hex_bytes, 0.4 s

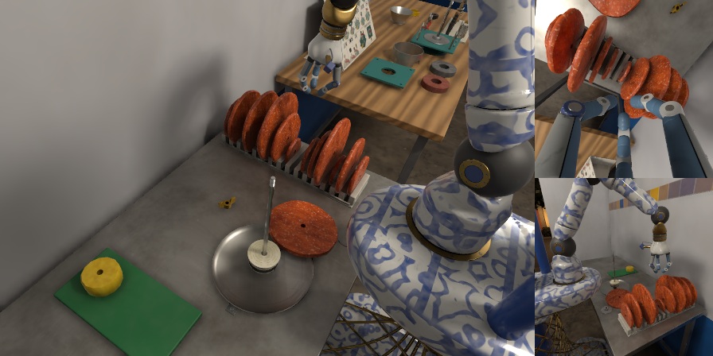R 159 477 819, -10 99 6, -84 -12 54, 22, tips 0 -20 146, 16 10 146, -16 9 146. Base. Camera 767, 5 71 70, 100 -7 0

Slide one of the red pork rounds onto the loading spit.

814934968792806802D1F800800800800800800800800800800800800
